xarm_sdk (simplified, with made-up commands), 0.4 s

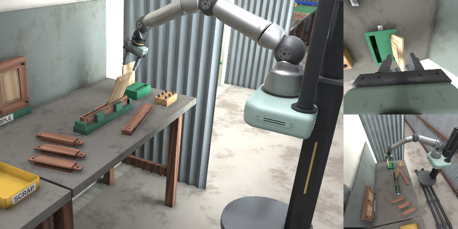R 802 -89 148, 33 0 -95, 95 0 33, 51. Base. Camera -182 1504 690, 39 -83 -39, -89 -44 6
arm.set_servo_cartesian([801.8, -88.6, 147.9, 161.0, -0.1, 89.8])
arm.set_gripper_position(395)
base.move(0.0, 0.0, 0.0)

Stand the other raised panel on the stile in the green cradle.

arm.set_servo_cartesian([810.0, -88.9, 123.8, 160.9, -0.1, 89.8])
base.move(0.0, 0.2, 0.0)
